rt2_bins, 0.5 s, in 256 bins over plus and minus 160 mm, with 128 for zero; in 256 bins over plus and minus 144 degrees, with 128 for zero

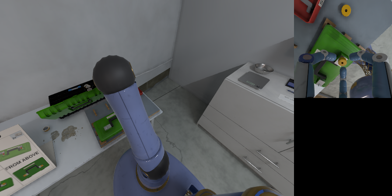R 417 -154 109, 1 0 -100, -100 -1 -1, 37, tips 0 -27 133, 23 12 132, -23 14 132. Base. Camera -3 96 724, 49 -47 -73, -69 -72 0

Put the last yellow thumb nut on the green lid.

0 152 82 126 128 128 182 188 128 128 128 128 128 128 128 128 128 128 128 128
